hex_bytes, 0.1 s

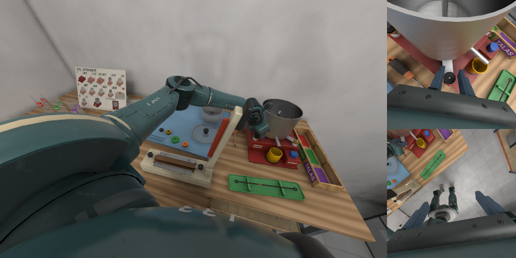R 365 36 58, 0 100 0, 77 0 -63, 110. L 335 462 465, 50 85 16, 29 1 -96, 31. Base. Head 39 43. Camera 1422, 0 68 73, 100 0 0

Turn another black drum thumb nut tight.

8008008008008008000007747EE7B0800800800B6C8007FE7FD800800
